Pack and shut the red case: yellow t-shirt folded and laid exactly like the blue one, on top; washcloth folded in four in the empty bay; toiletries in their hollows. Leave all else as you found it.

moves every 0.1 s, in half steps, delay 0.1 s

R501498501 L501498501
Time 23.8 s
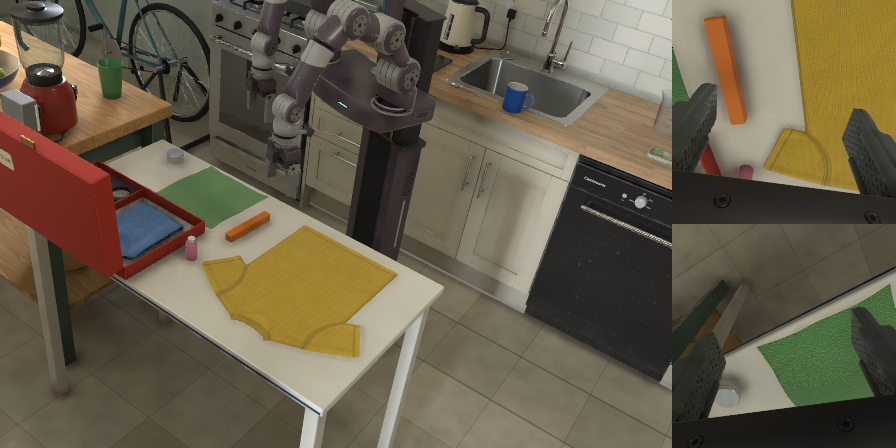C535 R467757758500600500558500419094e485636780 L491762666501600501558500419094e523650696

B502500505
B508501519
B516502537
B522504552
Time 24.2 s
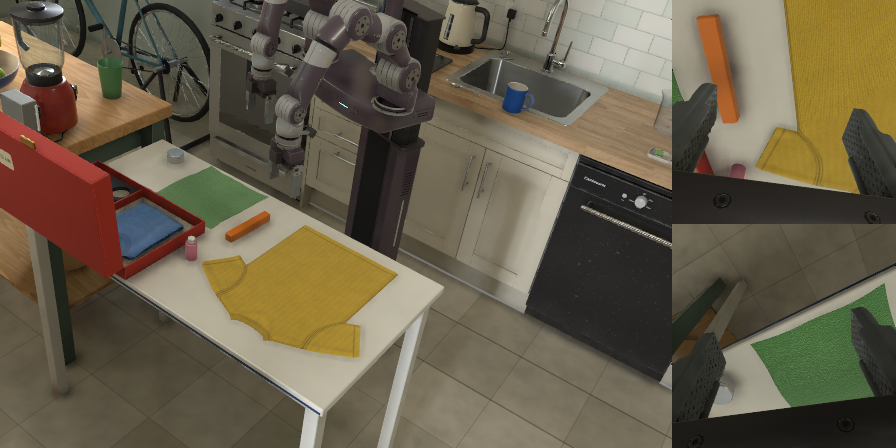C535 R467757755500600499561500421094e484636778 L494761663501600501561500421094e524650694

B526505561
B528505565
B527504563
B523504555
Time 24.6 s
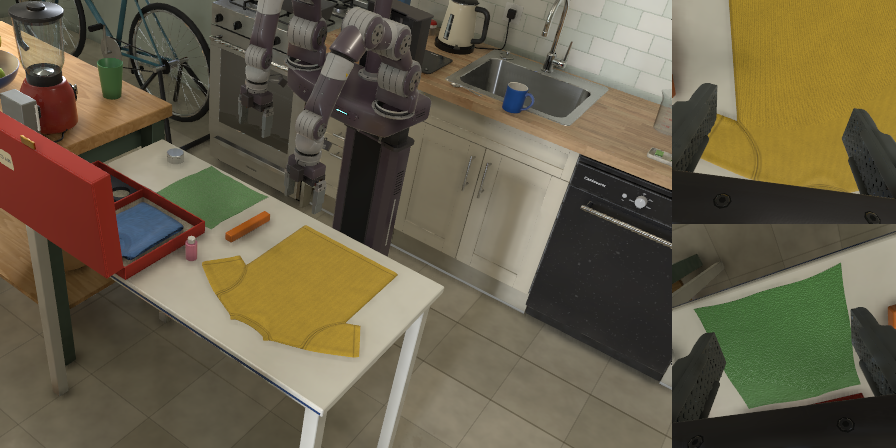C535 R465757730500600500574500433094e479636759 L509762645501600501575500433094e533650683

B517503541
B510501523
hold
hold
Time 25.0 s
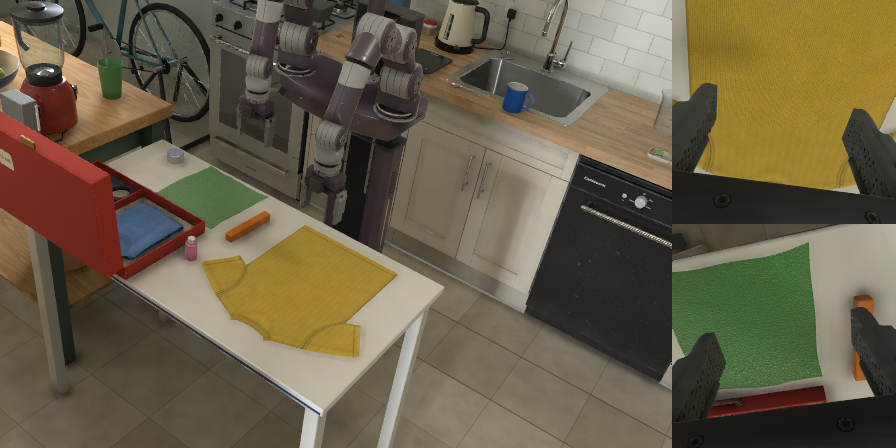C535 R467757717500600500581500441094e477635745 L519762637500600501581501441094e540650676

hold
hold
hold
R478496477497500503500
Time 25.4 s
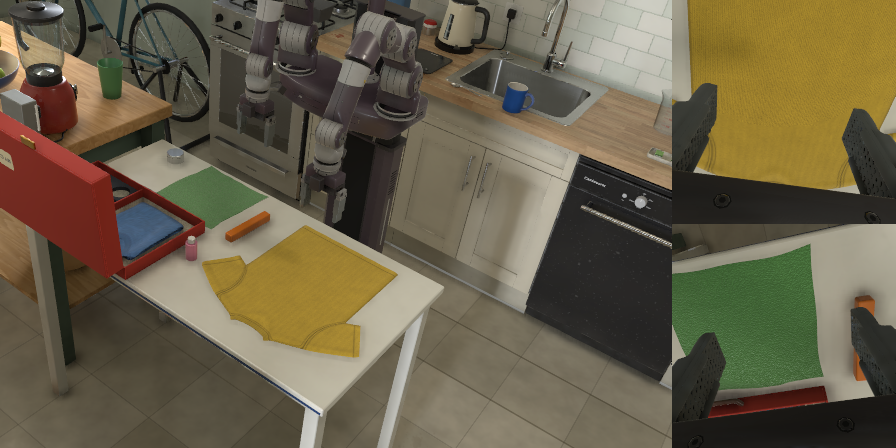C535 R467757718500600500581500441094e477636745 L519762638500600501581500441094e540650676

R454494455491500505500
R438492441490500507500
R429490435488500508500
R427490429487500510500
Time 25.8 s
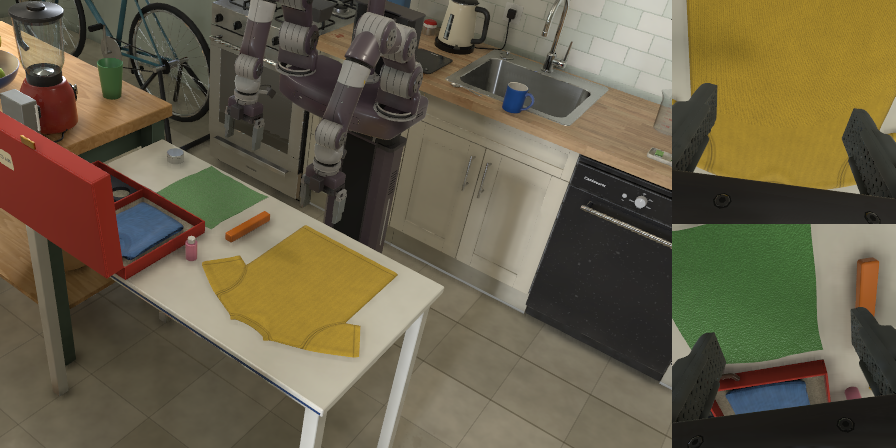C535 R457756708496600495581500441094e474637743 L519762638500600501581500441094e540650676

R424490426487500510500
R425490428487500510500
R428490430488500511500
R434490436488500511500
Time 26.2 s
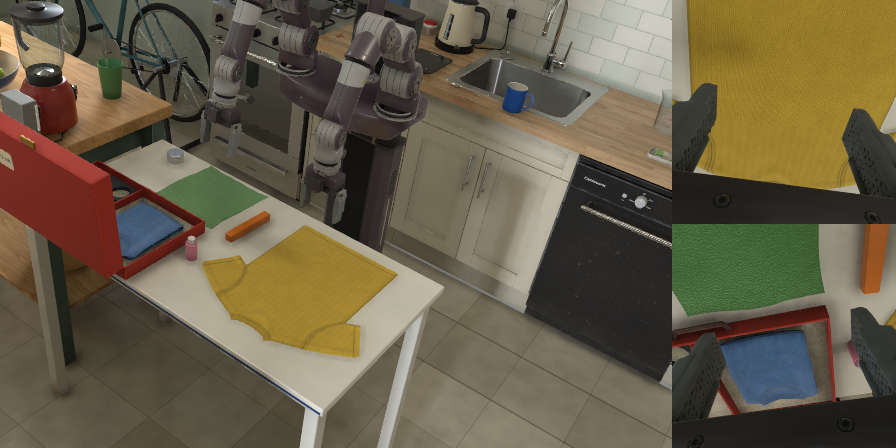C535 R441754693490599486581500441094e468641739 L519762637500600501581500441094e540650676

R445490445490500507500
R467492468493500504500
hold
hold
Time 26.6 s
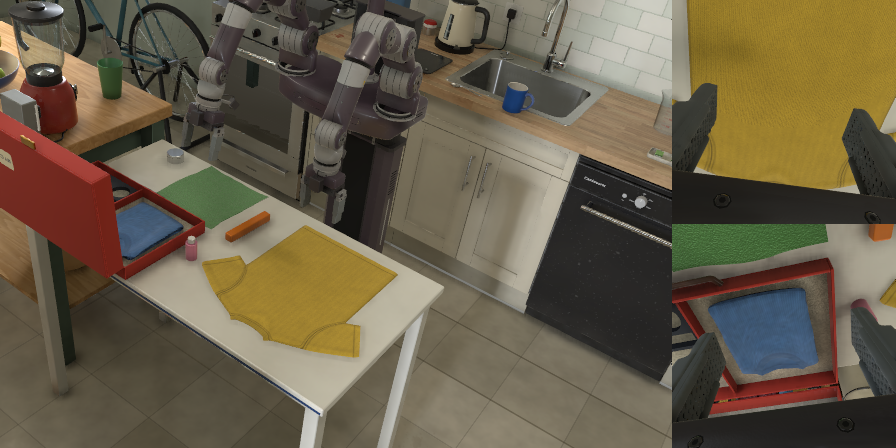C535 R431753683486597481581500441094e463646735 L519762637501600501581500441094e540650676

hold
hold
R500500500
B500503500
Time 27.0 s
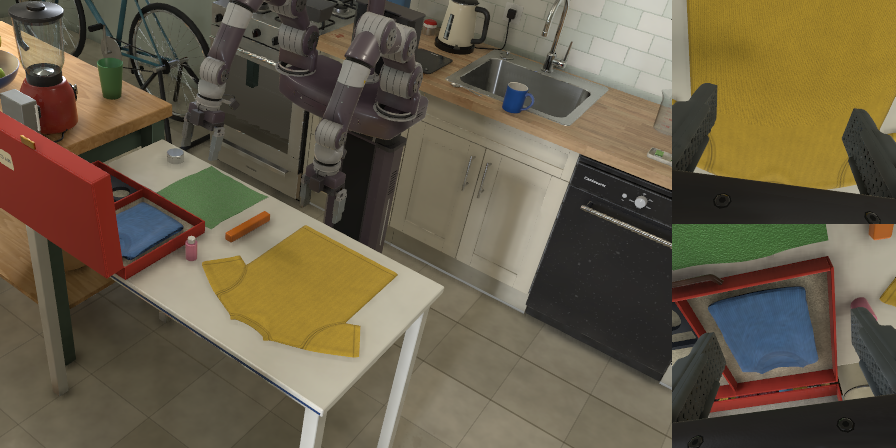C535 R431752683486597481581500441094e463645735 L519762638500600501581500441094e540650676

B502511500
B503523500
B505536500
B507547500
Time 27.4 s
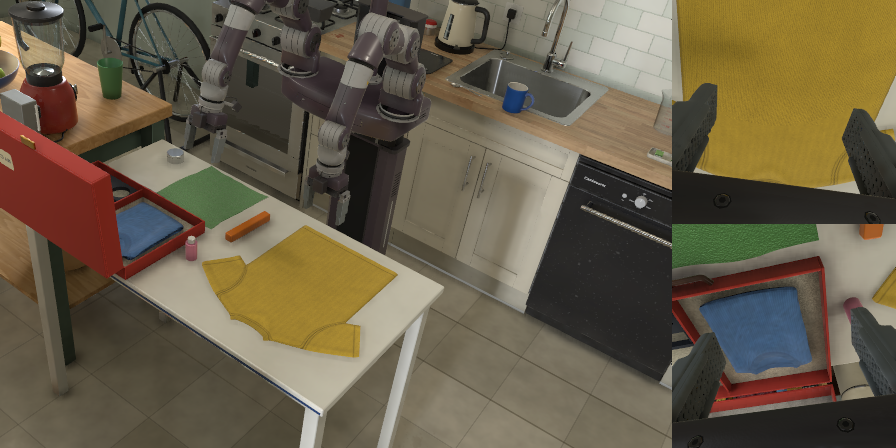C535 R435753679486597480581499441094e467646732 L523761634501600501581500441094e543650673

B508555499
B509561499
B509564499
B509565500
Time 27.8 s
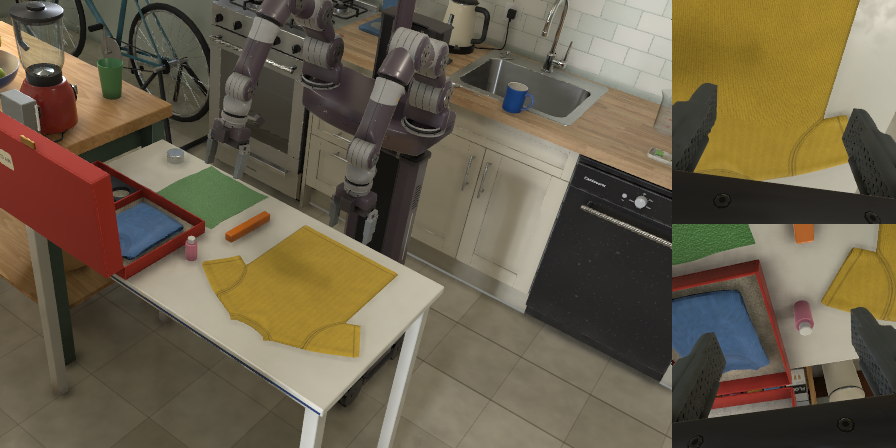C535 R453753662486597481581500441094e483646716 L541762616501600501581500441094e559650657

B509562500
B508557500
B507550500
B506541500
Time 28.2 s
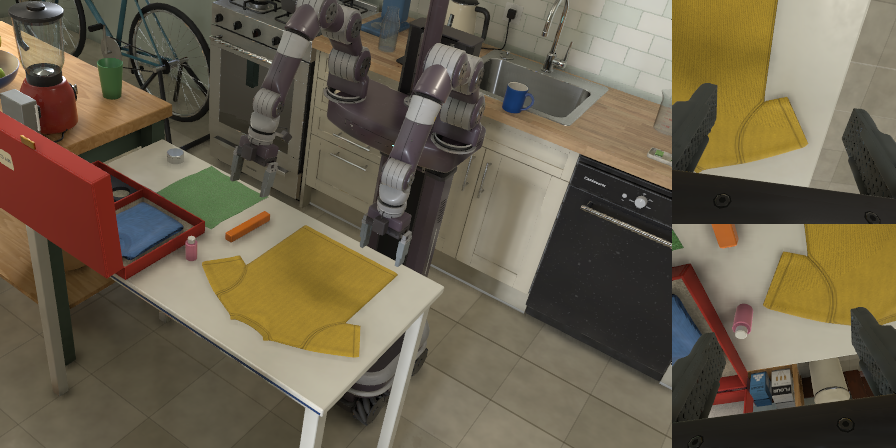C535 R472753643486597481581500441094e502646698 L560762598500600501581501441094e578650638

B505530499
B503517499
hold
hold
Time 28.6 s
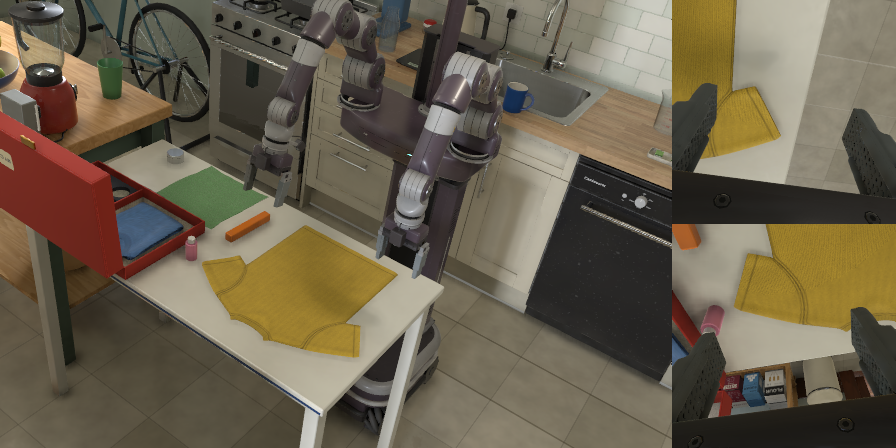C535 R480753635486597481580500441094e511646688 L567762590500600501581501441094e588650629

hold
hold
hold
hold
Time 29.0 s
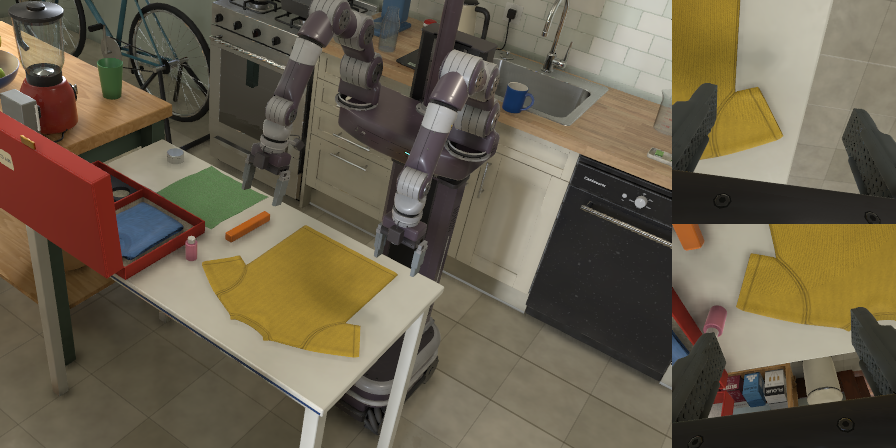C535 R479753636486597481580500441094e511646688 L566762591501600501581500441094e588650629

hold
hold
R492506500501500499500 L494502531
R485514495503500497496 L489506558500500500496
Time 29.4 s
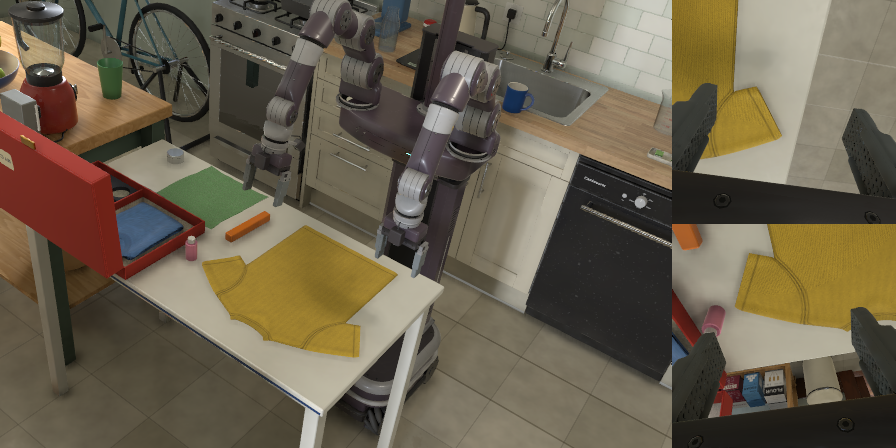C535 R479753636486597481580500441094e512646688 L567762591500600501581500441094e588650629

R482518495504500496500 L484510573
R479520495504500496497 L481512576499500501497
R479522495504500499500 L480514580
R478522494504500499500 L477514583
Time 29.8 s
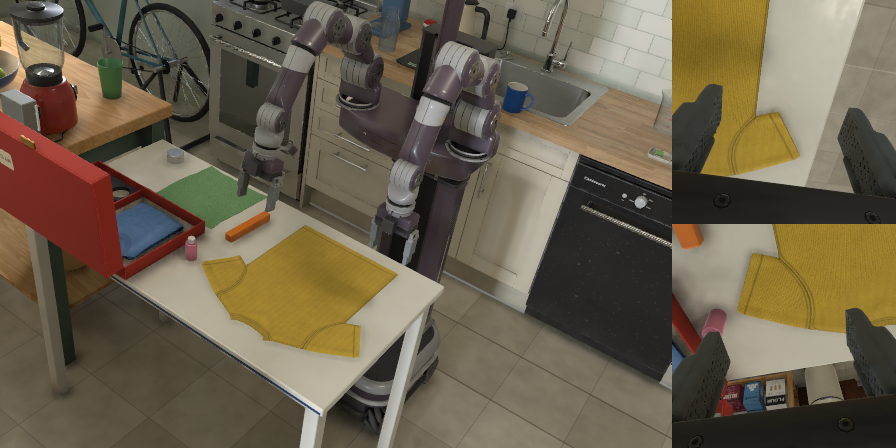C535 R475757634489598484580500441087e508650685 L563764606500600500581500441087e585647635

R478524494504500496500 L473514587
R478526494504500496495 L470516587501500501495
R479526495504500496500 L464518587
R482526495506500497500 L460520585
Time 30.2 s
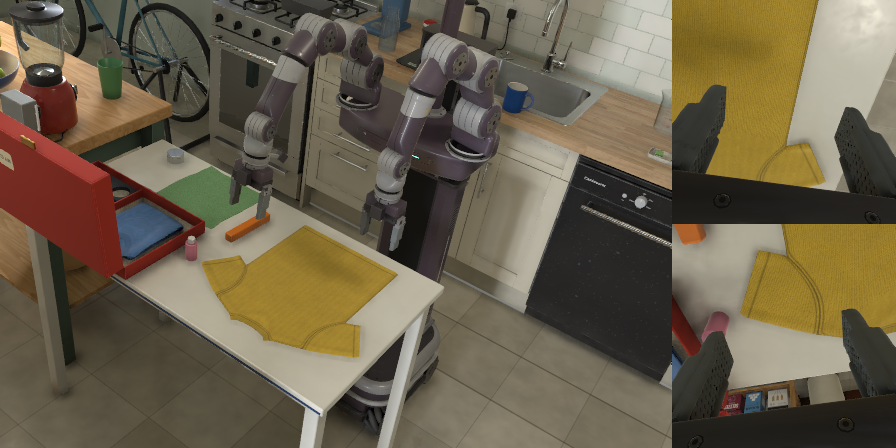C535 R470763633492599488580500441082e504657682 L557768624500600500581500441082e579646643

R482526495504500499500 L456522587
R482528495503500497496 L453522584501500501496
R483528497504500496500 L447522581
R483528497504500496500 L446522579
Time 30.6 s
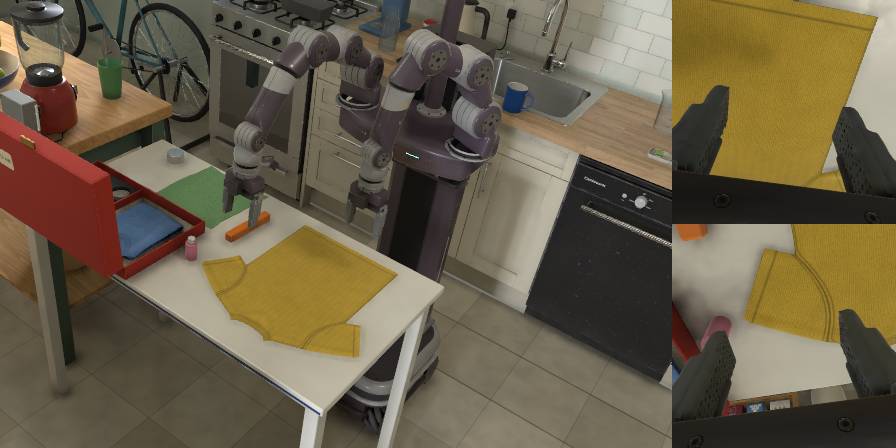C535 R466769632494600492580500441078e500665679 L548773641500600499581499441078e569649652

R484528498504500499500 L444524578
R486530500504500499496 L443524576501500501496
R487528498503500497500 L443526574
R489526497503500497500 L443526571
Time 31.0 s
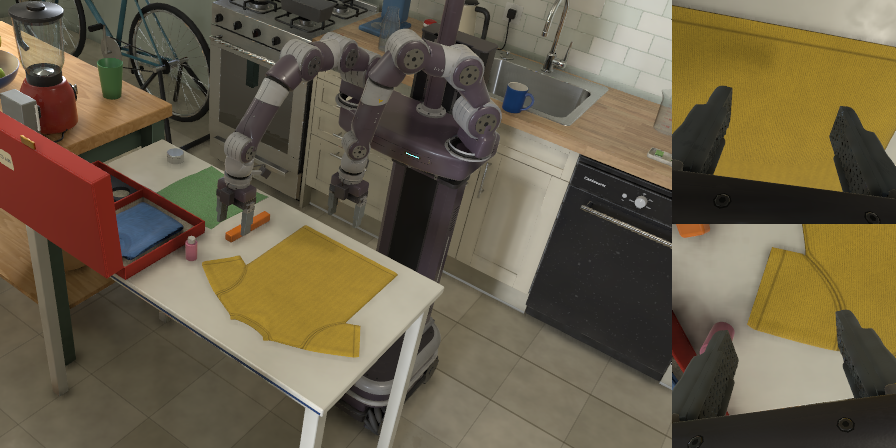C535 R462776631497600496580500441074e496673677 L536778657501600499581499441074e560654663

R492526500504500499500 L443526568
R492526500504500499497 L442524564501502501497
R492522500 L444522557
R493522501501500499500 L446522554501500501500
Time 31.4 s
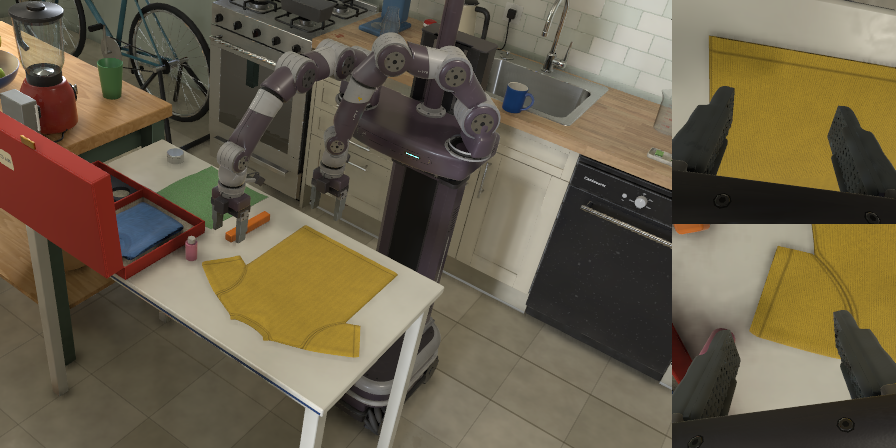C535 R459782631499600498581500441071e494681676 L524784671501600499580499441071e552661673

R496520501501500499500 L447522548
R497518500501500499500 L452520543
R500510500 L471512525
R501502501
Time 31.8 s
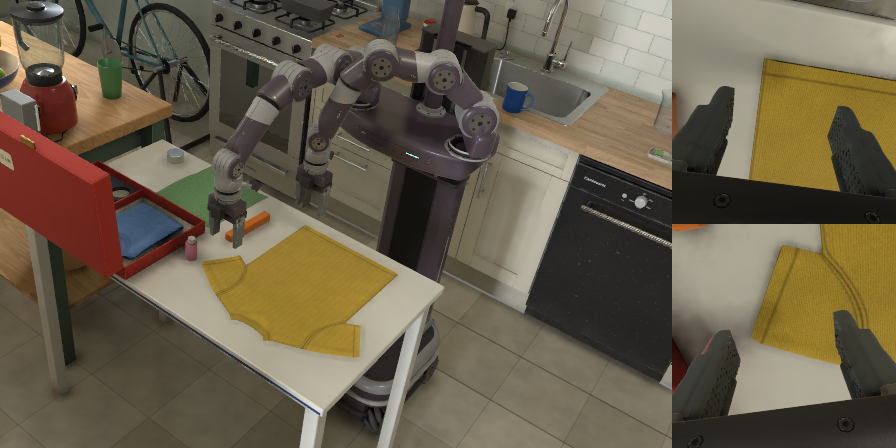C535 R458786631500600500580500441071e492687675 L513789680501600499581499441071e547669680

L500498500
hold
L501498501
hold
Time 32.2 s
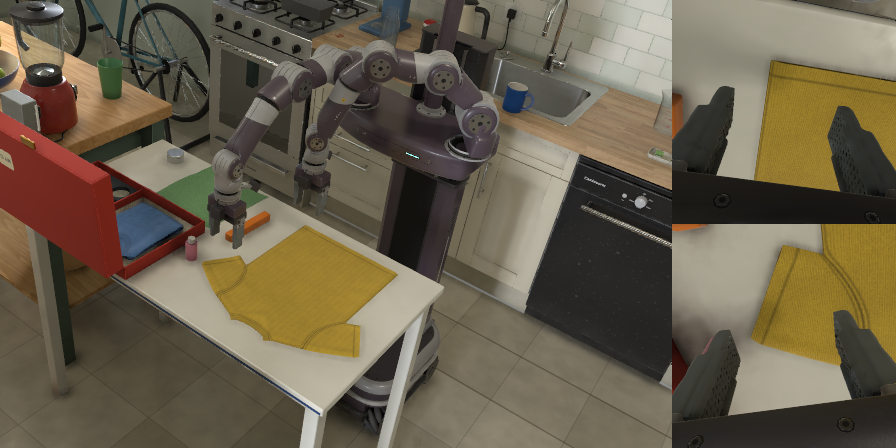C535 R458786631500600499580500441071e492688675 L513789680500600500581500441071e546670681

R503496500
L504496502
R506496500
L503498500
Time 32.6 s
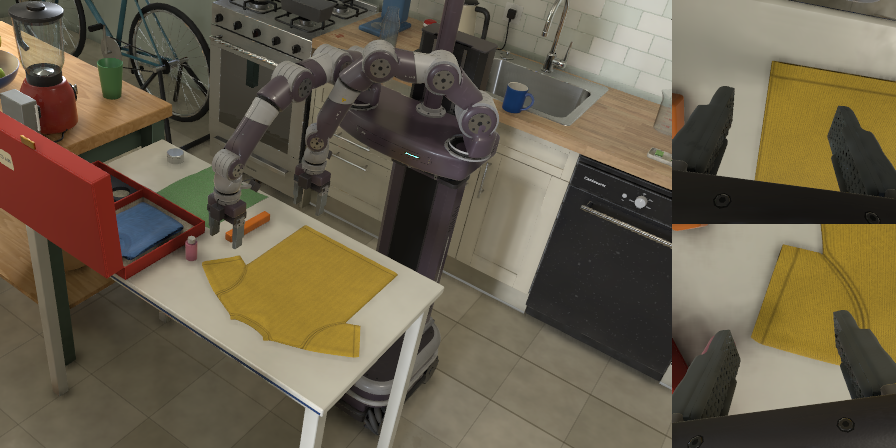C535 R458786631500600499580500441071e492687675 L513788681500600500581500441071e546669681

hold
hold
R501518501500500500488 L504516499500500500487
R503538500500500500474 L504534496500500500471
R503552500 L506544494
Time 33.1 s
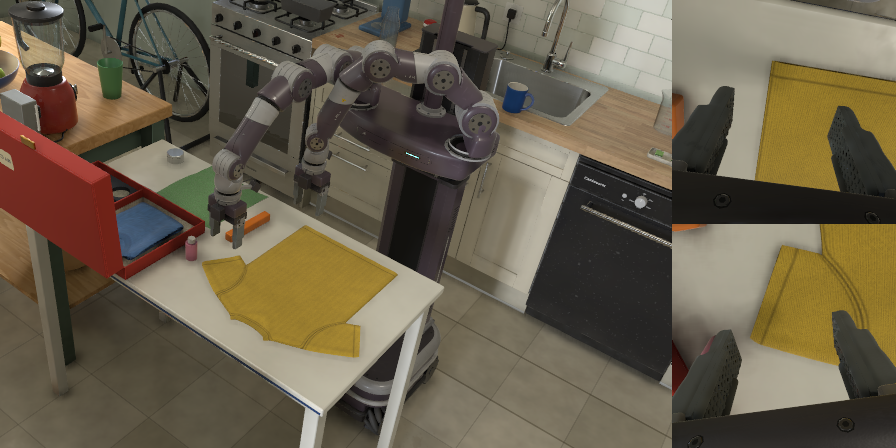C535 R458787631500600499581500441059e492688675 L513790680500600500581500441064e546670681

R501554499501500501489 L506548494501500501488
R503554500 L506546494
R504546502 L504538496
R503526500 L504522499
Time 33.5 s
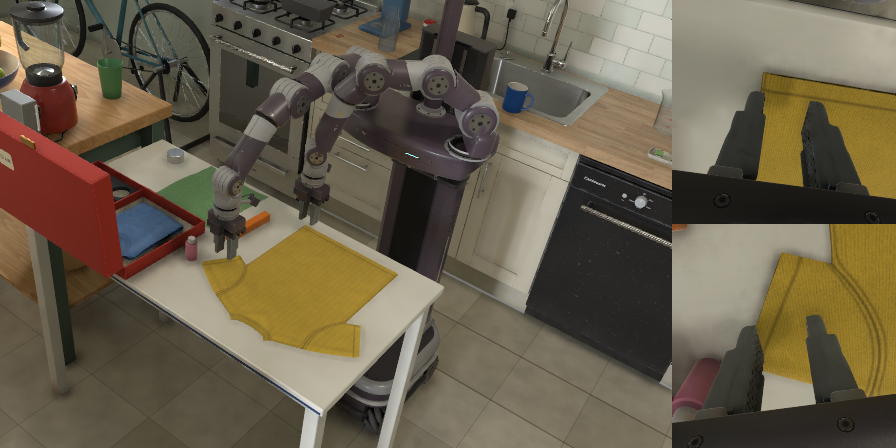C535 R458799630500600501581500441034e492700674 L514800679500600500581500441030e543679680

hold
hold
hold
L501498499
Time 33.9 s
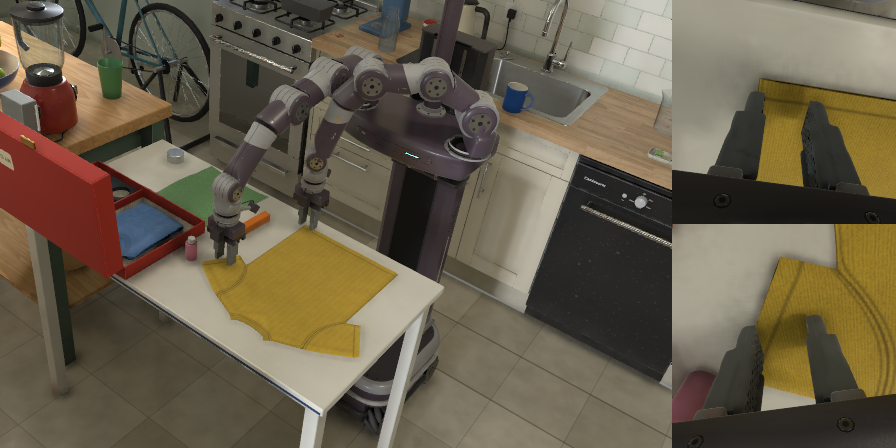C535 R458803630500600500581500441034e492704674 L514803679500600500581500441030e543682680

hold
hold
L501498499
hold
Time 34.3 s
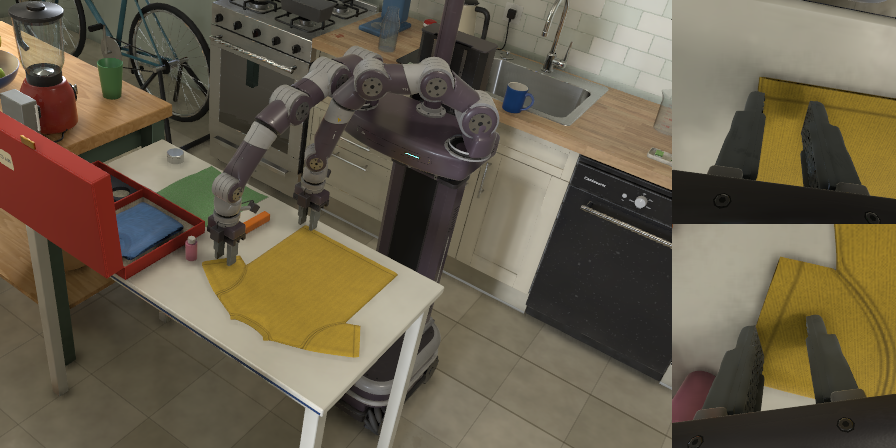C535 R458803630500600500580500441034e492704674 L514803679500600500581500441030e543682679

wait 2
L503500500
R503502503 L503502500
R503504503 L503504500
R503506500
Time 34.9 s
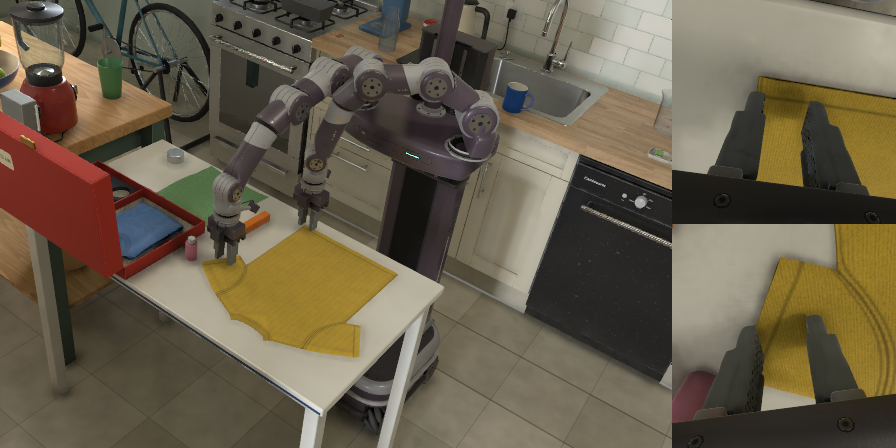C535 R458803630500600500580500441034e492704674 L514803678500600500581500441030e543682679

R503504500 L503502500
R504504502 L503504500
R503504500 L503504500
R503504500 L501504501
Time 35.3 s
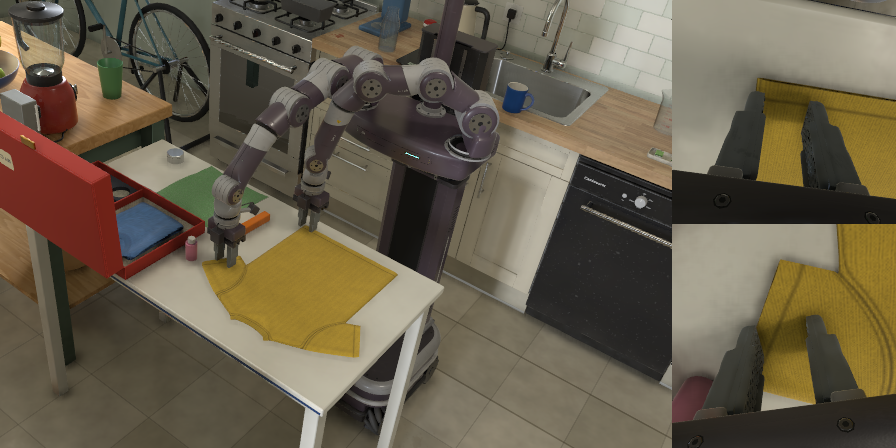C535 R458805631500600500580500441034e492705674 L514805678500600500581500441030e543683679

R501504501 L501504501
R501504501 L501504501
R503504503 L503502500
R504504502 L503502500
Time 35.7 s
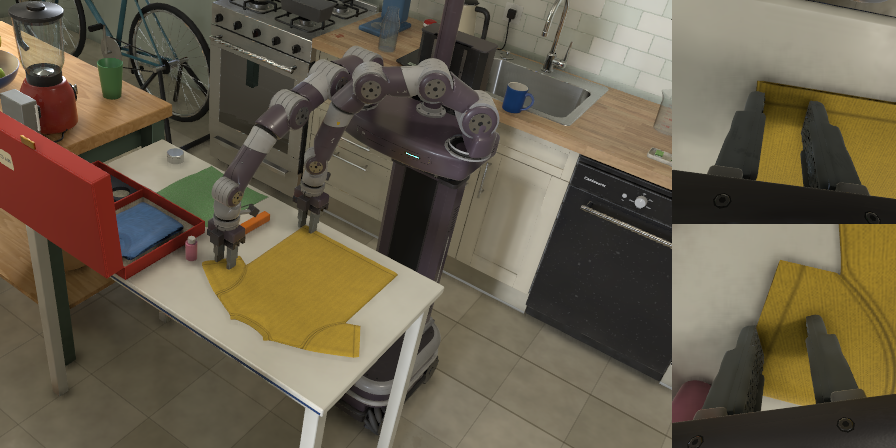C535 R458806630500600500580500441034e492707674 L514806679500600500581500441030e542684679

L503502500
hold
hold
hold
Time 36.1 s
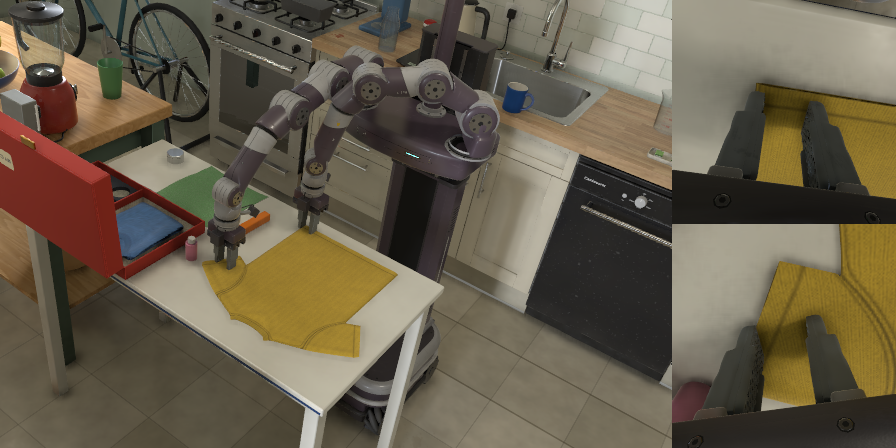C535 R458806630500600500580500441034e492708674 L514806679500600500581500441030e542685679

R504504502 L503500500
L503502500
L503504500
hold
L500502500
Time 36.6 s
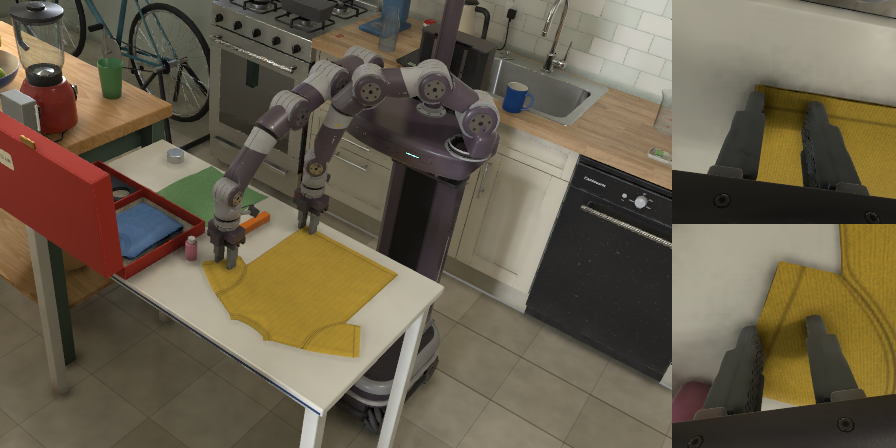C535 R458806630500600500580500441034e492708674 L514807679500600500581500441030e542685679

L500504500
L503504500
L503504500
R504504502500500500493 L503504500500500500494
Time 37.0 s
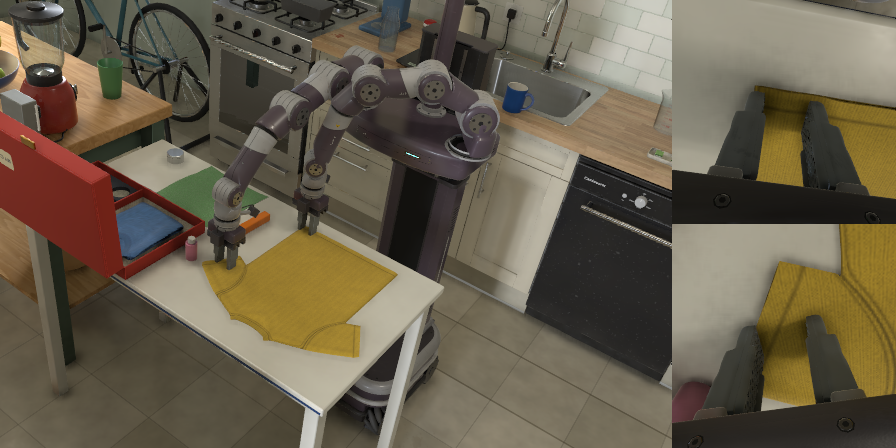C535 R458806630500600500580500441034e492708674 L514808679500600500581500441030e542686679

R506504500 L504504499
R507504499501500499496 L506504497500500500490
R507504499 L506502497
R507504499500500500495 L506502497501500501497
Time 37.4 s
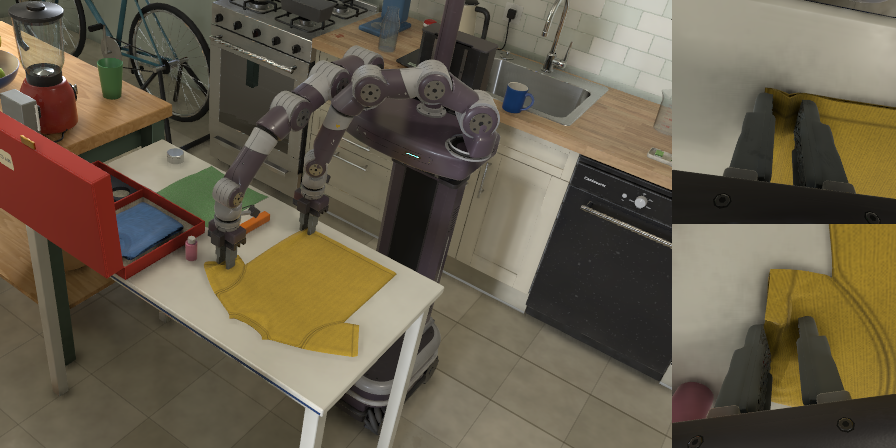C535 R458806630500600501581500441023e493708674 L514808678501600500581500441019e542686679

R507504499 L507504496
R509504497500500500494 L509504497499500501496
R509504497 L509504497
R507504499500500500496 L509504497500500500497
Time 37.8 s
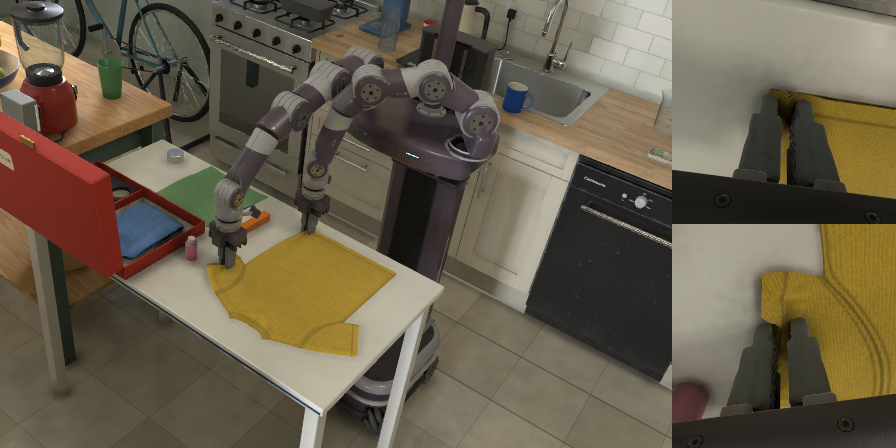C535 R459806629500600500580501441013e493708674 L515808678500600500581500441012e542686679

R508504500 L509502497
R510504499500498500497 L509504497500500500497
R510504499 L509504497
R509504497 L509504497
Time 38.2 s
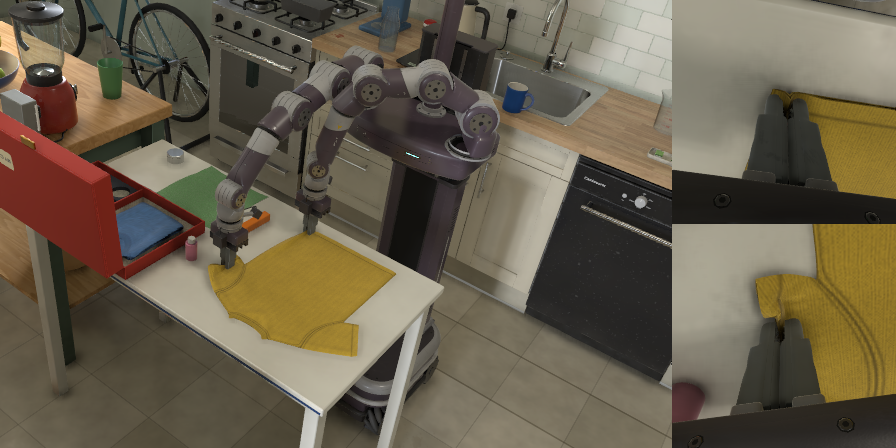C535 R460806629499600500581501441004e494708673 L516808677500600500581500441005e542685678

R509504497 L509504497
hold
L506504497500500500490
hold
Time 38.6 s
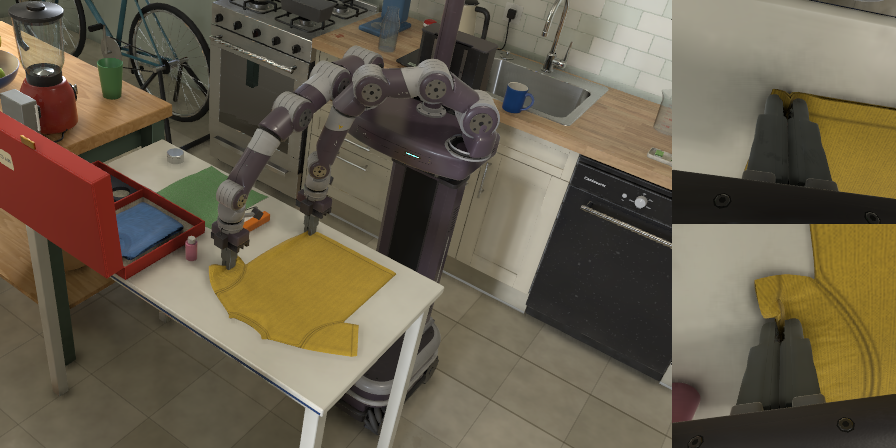C535 R461806628499600500581501441004e494708673 L516808677500600500581500441005e542685678

hold
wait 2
R511488497499500499500 L509496497
R517472492 L510490496499502499500
R522460488499502501500 L513484496
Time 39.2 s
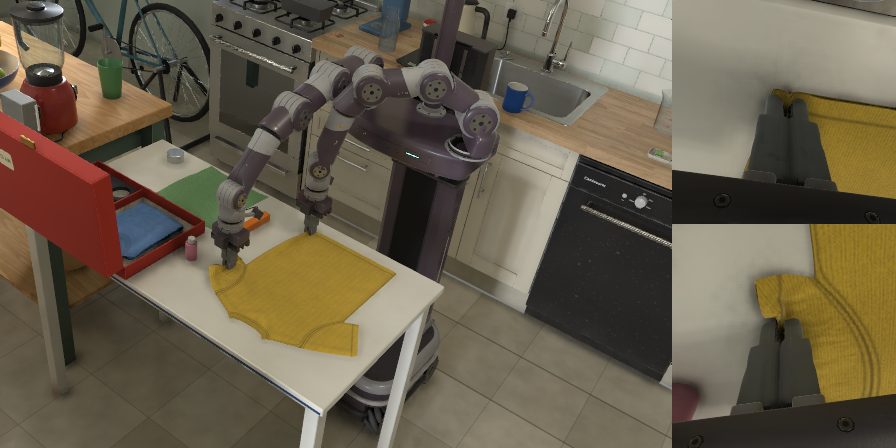C535 R461806628500600500581500441004e494707673 L516807676500600500581500441005e543685678

R524458485497502503500 L513480496
R529460484496500501500 L513480493
R529462481496500501500 L514484492
R532462478496500504500 L514486492503500503500
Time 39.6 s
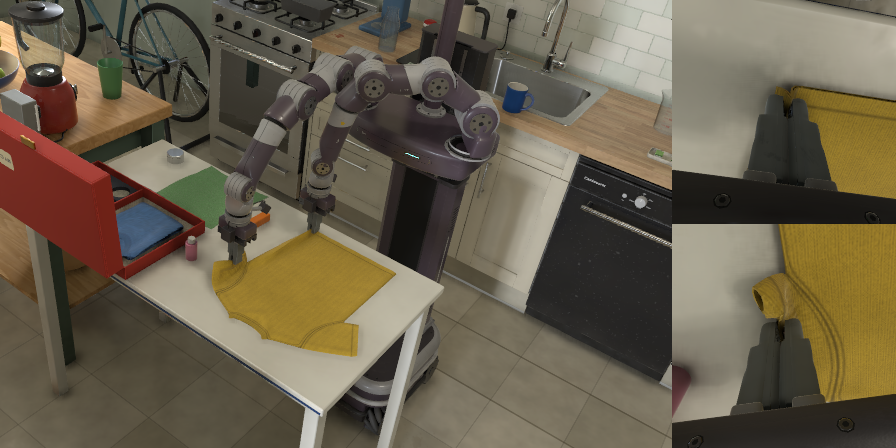C535 R466798625499600498581500441004e497697671 L519804675500600500580500440005e544681677

R537464473496500507500 L517486492506500506500
R542466468497500508500 L517486492507500507500
R543468467497500508500 L517488489507500510500
R545474466496500510500 L519490488508500512500
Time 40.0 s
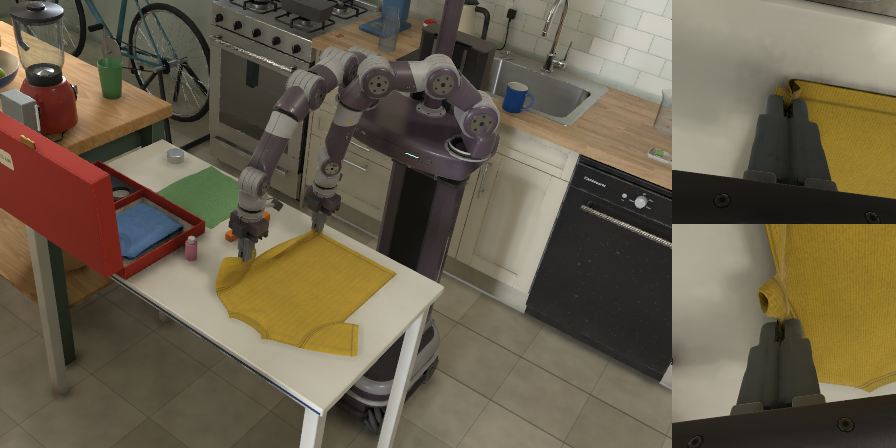C535 R473791619494600495580502440004e503689669 L521801673497600503580505441005e546677674

R546482467496498510500 L517492486508500512500
R545490469497498508500 L517496489507500510500
R542500468496500507500 L517498489507500510500
R540508470496500507500 L516500490505500509500
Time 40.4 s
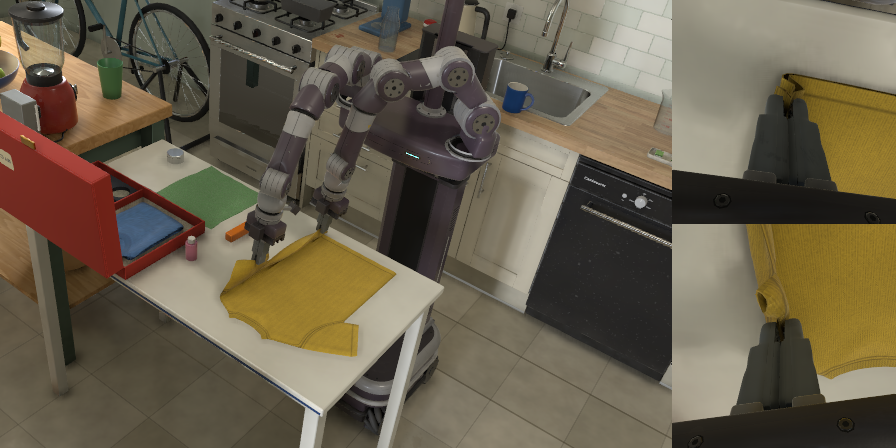C535 R482787612488599492581505441004e510685665 L525800671489599509580514441005e555677670

R539512471496500507500 L514502492505500509500
R536516474497500506500 L516504493505500509500
R535518475497498506500 L516504493505500509500
R532522478497498506500 L513504493507500507500
